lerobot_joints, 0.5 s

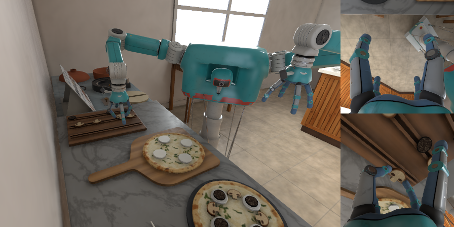R joints 70 92 -82 111 95 -71 -95, 395 -445 944, 0 -1 -100, -62 79 -1, 38, tips 0 -25 123, 89 0 115, 0 27 123, -88 0 116. L joints 98 63 -71 103 -70 97 -27, 435 217 1137, 0 0 -100, 0 -100 0, 126, tips 0 73 123, 73 0 123, 0 -73 123, -73 0 123. Torso joints 468. Base. Camera 1115 -53 1375, -87 -18 -46, -23 97 6
{"right_j1.pos": 70.2, "right_j2.pos": 91.7, "right_j3.pos": -82.1, "right_j4.pos": 110.7, "right_j5.pos": 94.6, "right_j6.pos": -70.9, "right_j7.pos": -94.9, "right_grip.pos": 30, "right_thumb_x.pos": 0.0, "right_thumb_y.pos": -25.2, "right_thumb_z.pos": 122.6, "right_index_x.pos": 88.7, "right_index_y.pos": 0.0, "right_index_z.pos": 114.9, "right_middle_x.pos": 0.0, "right_middle_y.pos": 26.6, "right_middle_z.pos": 122.6, "right_ring_x.pos": -87.5, "right_ring_y.pos": 0.0, "right_ring_z.pos": 115.7, "left_j1.pos": 98.2, "left_j2.pos": 62.7, "left_j3.pos": -70.6, "left_j4.pos": 102.8, "left_j5.pos": -70.5, "left_j6.pos": 97.4, "left_j7.pos": -27.1, "left_grip.pos": 100, "left_thumb_x.pos": 0.0, "left_thumb_y.pos": 72.7, "left_thumb_z.pos": 123.1, "left_index_x.pos": 72.8, "left_index_y.pos": 0.0, "left_index_z.pos": 123.1, "left_middle_x.pos": 0.0, "left_middle_y.pos": -72.8, "left_middle_z.pos": 123.1, "left_ring_x.pos": -72.8, "left_ring_y.pos": 0.0, "left_ring_z.pos": 123.1, "t1.pos": 468.0, "forward.pos": 0.0, "left.pos": 0.0, "turn_left.pos": 0.0}

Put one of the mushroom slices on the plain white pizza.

{"right_j1.pos": 78.0, "right_j2.pos": 77.8, "right_j3.pos": -83.6, "right_j4.pos": 117.5, "right_j5.pos": 91.8, "right_j6.pos": -74.5, "right_j7.pos": -60.2, "right_grip.pos": 19, "right_thumb_x.pos": 0.0, "right_thumb_y.pos": -23.0, "right_thumb_z.pos": 121.5, "right_index_x.pos": 87.9, "right_index_y.pos": 0.0, "right_index_z.pos": 114.6, "right_middle_x.pos": 0.0, "right_middle_y.pos": 22.3, "right_middle_z.pos": 121.5, "right_ring_x.pos": -91.1, "right_ring_y.pos": 0.0, "right_ring_z.pos": 112.7, "left_j1.pos": 98.7, "left_j2.pos": 62.7, "left_j3.pos": -70.4, "left_j4.pos": 102.4, "left_j5.pos": -70.1, "left_j6.pos": 97.9, "left_j7.pos": -27.2, "left_grip.pos": 100, "left_thumb_x.pos": 0.0, "left_thumb_y.pos": 72.7, "left_thumb_z.pos": 123.1, "left_index_x.pos": 72.8, "left_index_y.pos": 0.0, "left_index_z.pos": 123.1, "left_middle_x.pos": 0.0, "left_middle_y.pos": -72.8, "left_middle_z.pos": 123.1, "left_ring_x.pos": -72.8, "left_ring_y.pos": 0.0, "left_ring_z.pos": 123.1, "t1.pos": 463.1, "forward.pos": 0.3, "left.pos": 0.0, "turn_left.pos": 0.0}
